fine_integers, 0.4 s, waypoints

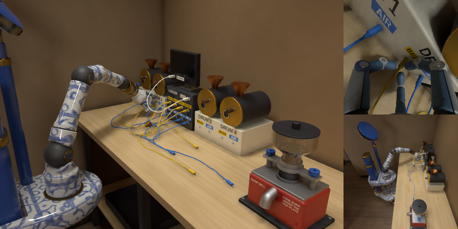R 667 296 44, 73 7 -68, 29 -93 21, 20, tips 0 -19 133, 15 9 133, -15 9 133. Base. Camera -170 -1165 599, 52 78 -34, 83 -56 -1
66669,29607,4427,27619,5463,12151,1989,0,-1863,13290,1512,895,13275,-1520,892,13273,0,0,0

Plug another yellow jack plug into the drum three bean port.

65939,29453,4918,27618,5465,12152,2535,0,-2175,13289,1888,1057,13232,-1862,1067,13273,13,7,-2
